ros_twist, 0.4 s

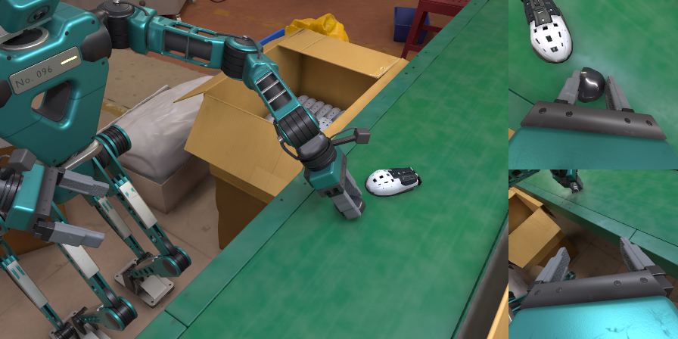R 411 -157 890, 57 62 -54, 71 -70 -6, 94. L 689 226 769, 52 24 -82, 42 -91 0, 47. Camera 918 -415 1434, -45 60 -66, 80 59 0

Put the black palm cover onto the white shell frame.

right_twist: {linear: {x: 0.000, y: 0.000, z: 0.000}, angular: {x: 0.00, y: 0.00, z: 0.00}}
right_gripper: {position: 0.094}
left_twist: {linear: {x: -0.005, y: -0.003, z: 0.001}, angular: {x: 0.00, y: 0.00, z: -0.21}}
left_gripper: {position: 0.045}
